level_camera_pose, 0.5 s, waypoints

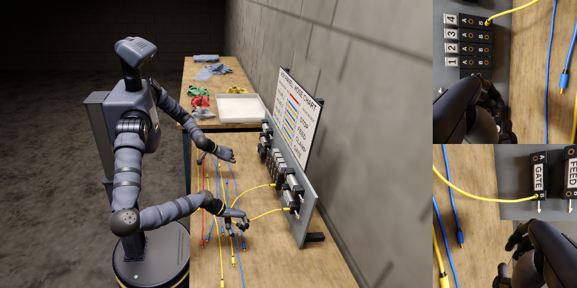R 115 871 665, 35 76 -55, 86 -2 51, 11, tips 18 29 106, 18 65 108, 6 43 74, -10 41 66, -21 39 60. L 83 871 1171, 33 76 57, -88 2 48, 11, tips 18 -29 106, 17 -65 108, 6 -43 74, -10 -41 66, -21 -39 60. Base. Camera 989, 1 54 84, 100 -1 0
R529718416535576445586498551011t500500500i500500500m500500500r500500500l500500500 L521718543533576557412502548011t500500500i500500500m500500500r500500500l500500500 B500500500

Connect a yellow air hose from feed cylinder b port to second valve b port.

R522735409506577436600500508011t499499501 L508734568495577564400500493011i500501500
